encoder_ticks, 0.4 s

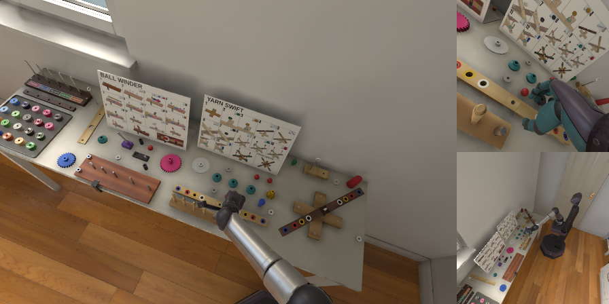R joints -62 41 -8 83 -39 42 84, 457 452 55, 0 0 -100, 100 0 0, 44, tips 15 17 124, 24 76 126, 6 77 125, -10 40 66, -21 39 59. Torso joints 516. Base. Camera 120 439 1058, 50 9 -86, 33 -94 10
1339,2513,1957,2991,1599,2528,3001,44,15,17,124,24,76,126,6,77,125,-10,40,66,-21,39,59,516,0,0,2048

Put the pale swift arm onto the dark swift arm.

1323,2541,1942,3007,1585,2495,3040,44,15,17,124,24,77,126,6,77,125,-10,40,66,-21,39,59,516,0,0,2048
